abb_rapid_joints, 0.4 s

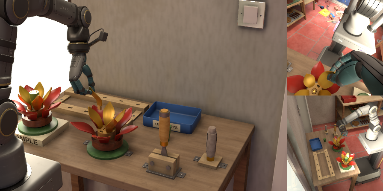R joints -4 17 -2 99 -9 84 -158, 411 -43 1025, 27 -34 -90, -93 16 -34, 0, tips 14 32 104, 18 45 101, 3 42 100. Torso joints 574. Base. Camera -608 -730 1592, 81 40 -43, 44 -90 -1
MoveAbsJ [-4.1,17.2,-2.1,99.5,-9.0,84.0,-157.7], vmax, fine, tool0;
g_MoveTo 0.0;
Set_thumb [13.5,31.8,104.1];
Set_index [17.8,44.9,101.0];
Set_middle [3.2,42.3,99.7];
Set_torso [574.1];
Set_base [0.0,0.0,0.0];

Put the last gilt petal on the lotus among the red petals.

MoveAbsJ [-3.8,23.2,-1.7,104.1,-9.2,73.6,-155.9], vmax, fine, tool0;
Set_thumb [13.5,38.1,102.2];
Set_index [18.1,42.6,100.4];
Set_middle [3.7,40.2,98.1];
Set_base [-0.1,0.0,0.0];
